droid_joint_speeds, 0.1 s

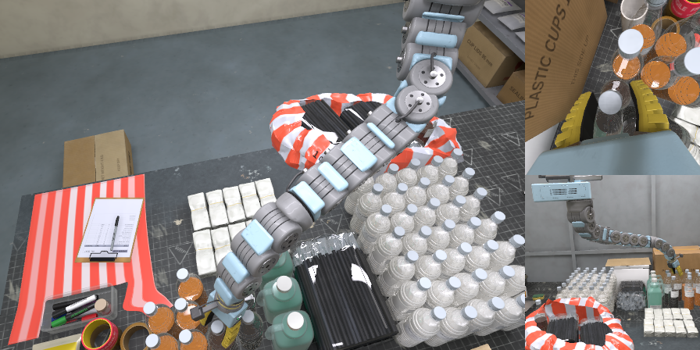R joints -44 23 19 1 18 -18 -11, 862 193 229, 43 11 -90, 25 -97 0, 56. Torso joints 526. Base. Camera 871 418 1174, -32 -48 -82, -83 56 0

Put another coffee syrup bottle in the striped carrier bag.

[0.00, 0.00, 0.00, 0.00, 0.00, 0.00, 0.00, 0.83, 0.000, 0.000, 0.000, 0.00]
